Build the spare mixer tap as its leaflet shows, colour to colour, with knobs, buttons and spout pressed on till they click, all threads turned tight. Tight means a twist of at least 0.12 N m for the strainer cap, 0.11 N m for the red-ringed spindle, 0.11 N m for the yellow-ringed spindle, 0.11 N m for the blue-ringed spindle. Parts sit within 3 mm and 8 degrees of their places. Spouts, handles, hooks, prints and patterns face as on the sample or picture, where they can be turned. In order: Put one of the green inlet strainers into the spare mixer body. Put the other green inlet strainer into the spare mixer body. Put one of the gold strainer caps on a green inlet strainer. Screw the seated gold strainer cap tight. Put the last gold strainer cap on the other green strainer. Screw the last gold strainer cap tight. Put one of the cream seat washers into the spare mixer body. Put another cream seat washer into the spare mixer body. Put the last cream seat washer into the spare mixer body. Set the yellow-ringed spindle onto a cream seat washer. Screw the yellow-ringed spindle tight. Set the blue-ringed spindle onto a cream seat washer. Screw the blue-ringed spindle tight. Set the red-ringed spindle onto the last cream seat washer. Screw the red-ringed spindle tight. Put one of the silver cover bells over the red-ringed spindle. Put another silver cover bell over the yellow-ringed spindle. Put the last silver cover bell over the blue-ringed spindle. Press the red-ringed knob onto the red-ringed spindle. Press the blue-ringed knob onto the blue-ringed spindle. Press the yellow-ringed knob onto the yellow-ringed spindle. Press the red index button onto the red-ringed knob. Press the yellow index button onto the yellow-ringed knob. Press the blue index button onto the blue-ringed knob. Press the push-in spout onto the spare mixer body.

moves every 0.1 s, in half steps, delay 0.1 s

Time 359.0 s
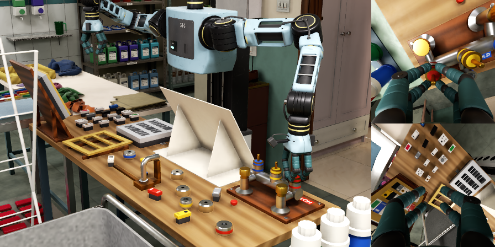C517 R400578768500600500597500475027t519478631i519522631m481522631r481478631e441555824 L579639570500600500488500599005t519511630i519489630m481490630r481511630e596543632

L500500502t500503500i500497500m500497500r500503500
Lt500505500i500495500m500495500r500504500
Lt499513501i500488500m500487500r500513500
Lt499515501i500486500m500484500r500515500
Lt499509500i500488500m500487500r500511500
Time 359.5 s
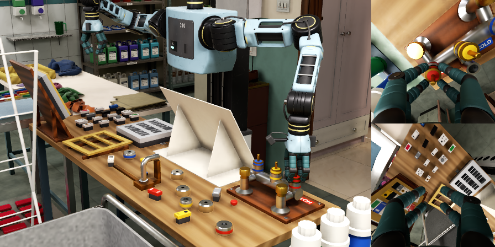C517 R400578768500600500597500475027t519478631i519522631m481522631r481478631e441555824 L579640570500600500502500600022t519520630i519481630m481482630r481519631e596544633

Lt500503500i500495500m500495500r500504500
Li500500501m500500501
hold
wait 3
L500498500500452500500
L500498500500402500500e500498500
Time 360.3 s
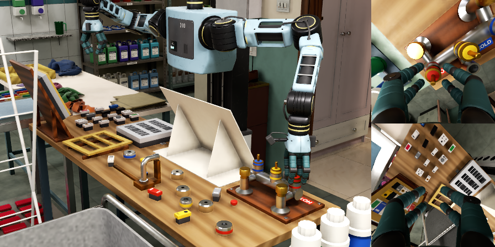C517 R400578768500600500597500475027t519478631i519522631m481522631r481478631e441555824 L579640570500600500501500600034t519526631i519475631m481475631r481526631e596544633

L500498500500364500500
L500500502500354500500
L500500502500352500500e498492496
L500500502500350500500
L500498500500350500500
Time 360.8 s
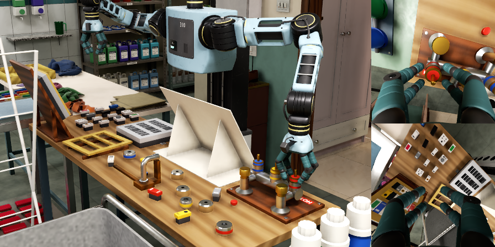C517 R400578768500600500597500475027t519478631i519522631m481522631r481478631e441555824 L579639570500600500417500556034t519526631i519475631m481475631r481526631e595543632

L500498500500350500500e498494496
L500500500500350500500
L500500500500352500500
L500500502500352500500e495488495
L500498502500352500500
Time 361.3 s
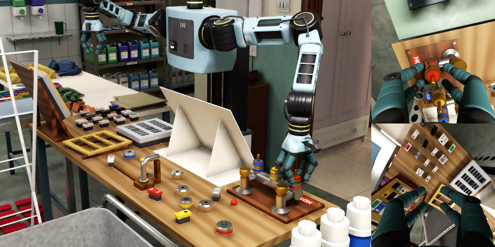C517 R400578768500600500597500475027t519478631i519522631m481522631r481478631e441555824 L579639570500600500414500450034t519526631i519475631m481475631r481526631e595541631

L500498502500350500500e498492498
L500498500500350500500
L500500500500350500500
L500500502500352500500e493486491
L500500502502352500500
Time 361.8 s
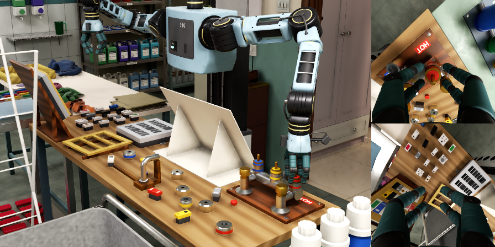C517 R400578768500600500597500475027t519478631i519522631m481522631r481478631e441555824 L579639570500600500508500400034t519526631i519475631m481475631r481526631e593538629

L498498502502352500500e493490491
L500498500502350500500
L500498500500350500500e493488493
L500498500500350500500
L500500502500352500500t500496501i500504500m500504500r500496501
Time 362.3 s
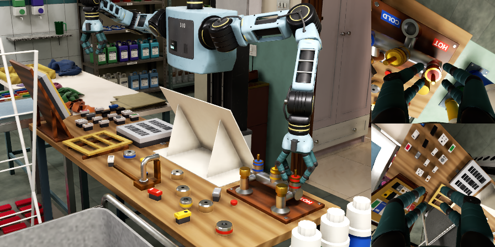C517 R400578768500600500597500475027t519478631i519522631m481522631r481478631e441555824 L579639570500600500593500463034t519526631i519475631m481475631r481526631e592535627

L500500502500352500500e488484487
L500500502500352500500t500500501i500502500m500501500r500499500
L500498500500350500500t500495499i500509498m500509498r500492498e489486489
L500498502500358500500t500493500i500506500m500506500r500493500
L500498500500400500500t500495499i500502499m500502499r500497499
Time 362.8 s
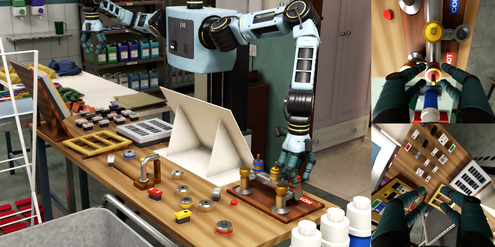C517 R400578768500600500597500475027t519478631i519522631m481522631r481478631e441555824 L579639570500600500581500558028t519523632i519479631m481478631r481522631e589531624

L500500502500448500500t500493498i500509498m500508498r500491498
Lt500495500i500504501m500504501r500496501
Li500503501m500503501r500497501
Li500502501m500497501r500503501
Lt500498499i500506498m500505498r500494498
L500500500t500492496i500515493m500515493r500485493
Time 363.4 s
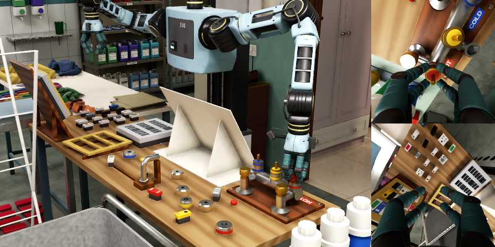C517 R400578768500600500597500475027t519478631i519522631m481522631r481478631e441555824 L579639570500600500548500588011t519513631i519486631m481486631r481515631e587530623

L500500500500508500500t500491495i500517492m500518492r500482492
L500498500500548500500i500515493m500515494
L500498502500596500500t500491496m500514494r500484493e514514512
L500498502500632500500
L500498502500644500500t499490496i500516492m500515493r500482492
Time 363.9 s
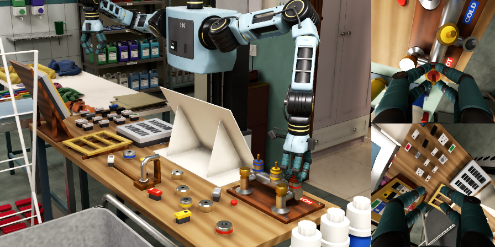C517 R400578768500600500597500475027t519478631i519522631m481522631r481478631e441555824 L579639570500600500568500574004t519511629i519490630m481490629r481512630e588531624

L500498502500646500500t499489496i500519491m500518492r500480491e516520516
L500498502500646500500t499488495i500521489m500520490r500478489
L500498500500646500500
L500498500500646500500t499487494i500521489e512518513
L500498500500646500500
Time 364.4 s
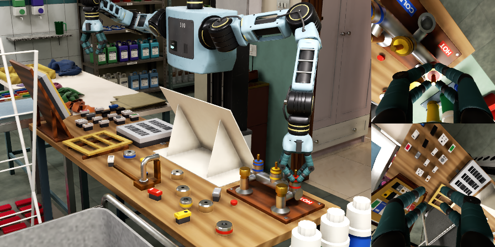C517 R400578768500600500597500475027t519478631i519522631m481522631r481478631e441555824 L579640570500600500599500486003t519510629i519491630m481490629r481511630e591535627

L500498500500646500500
L500498500500648500500e507512509
L500498500500648500500
L500498500500648500500e510516513
L500498500498646500500
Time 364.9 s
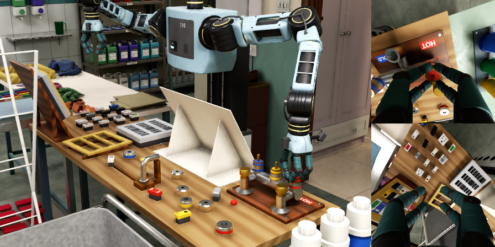C517 R400578768500600500597500475027t519478631i519522631m481522631r481478631e441555824 L579640570500600500522500402003t519510629i519491630m481490629r481511630e593538629

L500498500498646500500
L500498500500646500500e505508507
L500498500500646500500
L498498500500646500500e507514511
L498498500500646500500
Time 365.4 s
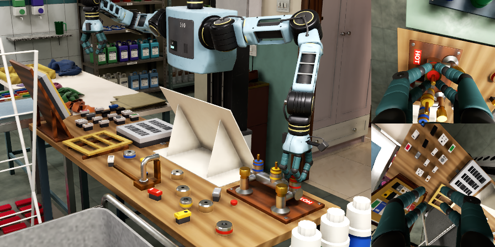C517 R400578768500600500597500475027t519478631i519522631m481522631r481478631e441555824 L579640570500600500431500428003t519509629i519490630m481490629r481511630e594540630

L498498500500648500500
L500498500500648500500e505510509
L498498500500640502500
L500498500500598502500
hold
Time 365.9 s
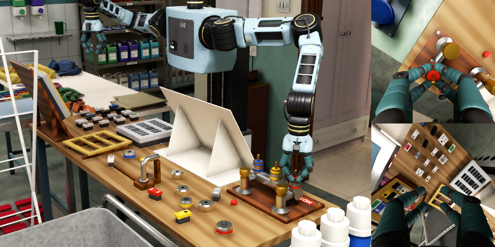C517 R400578768500600500597500475027t519478631i519522631m481522631r481478631e441555824 L579640570500600500408500538003t519509629i519490630m481490629r481511630e595543632

L498498502500516500500
hold
hold
L498498500500520500500
L498498502500538500500
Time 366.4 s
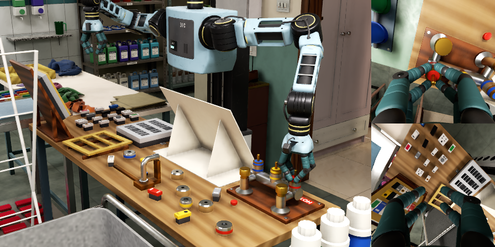C517 R400578768500600500597500475027t519478631i519522631m481522631r481478631e441555824 L579640570500600500418500558002t519509629i519490630m481491629r481511630e595543632

L498498502500536500500
hold
hold
hold
Lt499489495
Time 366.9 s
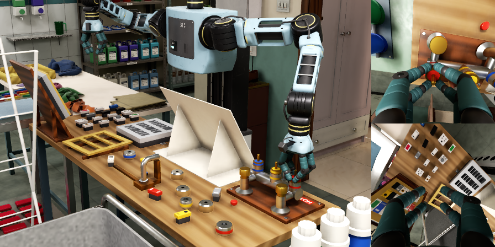C517 R400578768500600500597500475027t519478631i519522631m481522631r481478631e441555824 L579640570500600500429500571002t520508629i519490630m481492629r481511630e595543632

Lt499496497i500513493m500511494r500486493
Lt499508501i500497499m500495500r500502499
Lt499517502i500486501m500484502r500514501
L498496500t499518502i500484501m500482502r500516501
Lt499516501i500484501m500481502r500515501
Lt499506501i500492501m500489501r500507501
Lt500501500i500498500m500497500
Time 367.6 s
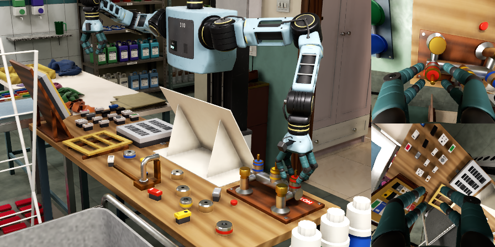C517 R400578768500600500597500475027t519478631i519522631m481522631r481478631e441555824 L579639570500600500430500571037t519527631i519474631m481474631r481526631e595543632

Lt500498500m500501500
L500492502r500499500
L500482502498502500500
L498464502498504500500e506490515
L494450501500510500500e506488517
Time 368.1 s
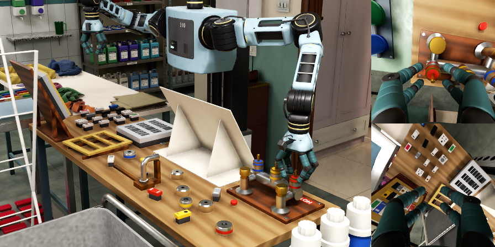C517 R400578768500600500597500475027t519478631i519522631m481522631r481478631e441555824 L579638570500600500430500571037t519526631i519473631m481473631r481527631e595542632

L478438501500522500500e506488517
L459434497500538500500t500504500i500496500m500496500r500504500
L435446496500558500500
L413466495500574500500r500504500
L393496498500584502500
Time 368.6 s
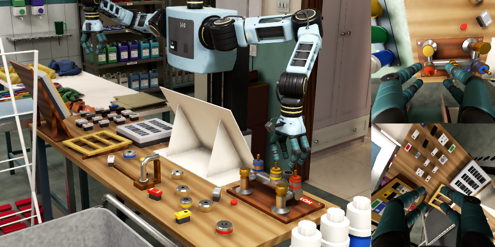C517 R400578768500600500597500475027t519478631i519522631m481522631r481478631e441555824 L571625570500600499451501587042t519529631i519471631m481471631r481529631e596539635

L383524499500590502500e475516447
L381546501500592502500e465526434
L381560503500590500500e458530429
L384566505500582500500
L384568505500572500500
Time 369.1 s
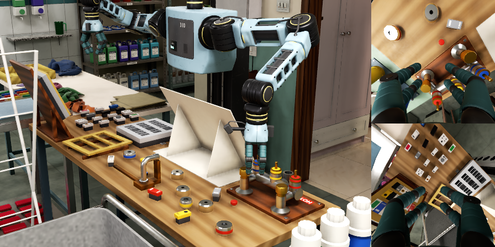C517 R400578768500600500597500475027t519478631i519522631m481522631r481478631e441555824 L546633569500600500516500599044t519530631i519470631m481470631r481530631e590542623

L384568507500556502500
L386568509500540502500
L396560507
L410552506
L434538505498502500500
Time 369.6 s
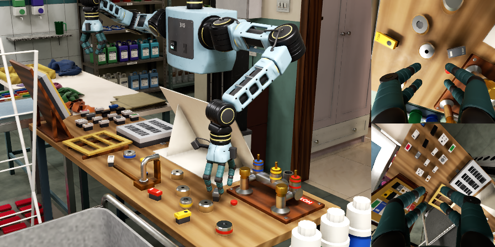C517 R400578768500600500597500475027t519478631i519522631m481522631r481478631e441555824 L522647570500600501548499588044t519530631i519470631m481470631r481530631e575548607

L456526504
L476514503
hold
hold
hold
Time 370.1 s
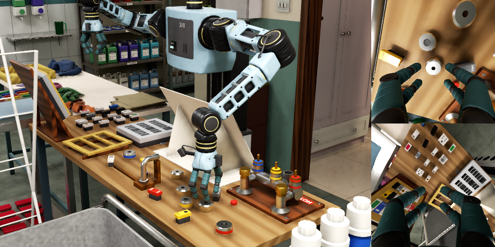C517 R400578768500600500597500475027t519478631i519522631m481522631r481478631e441555824 L514652571500600500548500587044t519530631i519470631m481470631r481530631e567551602

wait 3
L502510502
L502524502
L502542502
L502550502
L500544502
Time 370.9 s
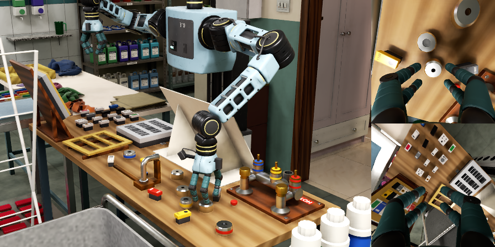C517 R400578768500600500597500475027t519478631i519522631m481522631r481478631e441555824 L514656571500600500548500588044t519530631i519470631m481470631r481530631e565552601

L502530502
L502514502
L502506502
hold
Lt500494500i500506500m500506500r500494500
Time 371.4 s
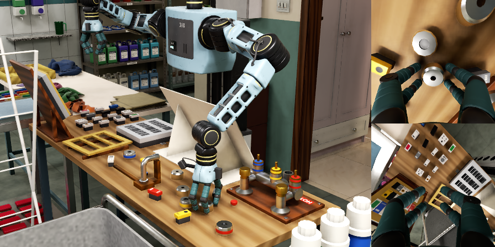C517 R400578768500600500597500475027t519478631i519522631m481522631r481478631e441555824 L514662571500600500548500588044t519530631i519470631m481470631r481530631e562554599

Lt500488500i500512500m500512500r500488500
Lm500512500r500488500
Lt500497499i500505499m500505499r500494499
Lt500494497i500511496m500511496r500489496
Lt500489496i500518493m500518493r500482493
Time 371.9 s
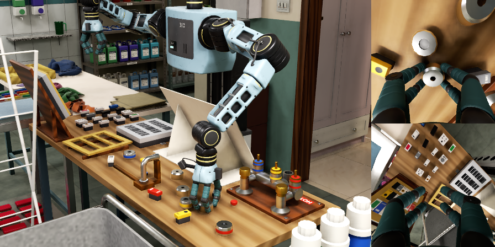C517 R400578768501600500597499475027t519478631i519522631m481522631r481478631e441555824 L514662571500600500548500588027t519521631i519478631m481478631r481522632e561554599

Lt500488496i500518493m500519493r500481493
L500496502i500517494
L500492502m500517494
L500482500
L502470500
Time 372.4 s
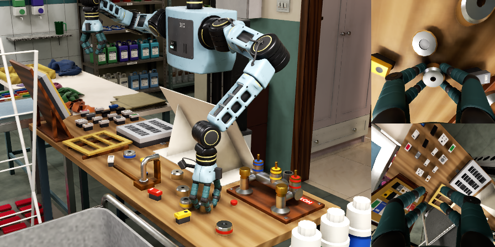C517 R400578768501600500597499475027t519478631i519522631m481522631r481478631e441555824 L513662571500600500548500588023t519519630i519480630m481480630r481520630e562554599

L502456502
L502450502
L500452502
L502464502
L502478502
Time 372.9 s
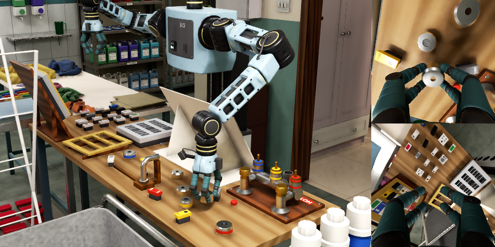C517 R400578768501600500597500475027t519478631i519522631m481522631r481478631e441555824 L514654571500600500548500587023t519519630i519480630m481480630r481520630e566552601

hold
hold
hold
L512492500500496500500
L524486501500490500500
